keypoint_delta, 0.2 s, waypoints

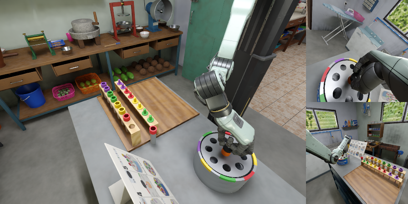R 277 487 322, 1 100 0, 82 0 -57, 27, tips 19 32 148, 31 77 149, 8 80 149, -13 48 74. Camera 648, 0 65 76, 100 0 0

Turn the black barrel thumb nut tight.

R501500500516499497480500501t502516496i498492498m500493497r500501497
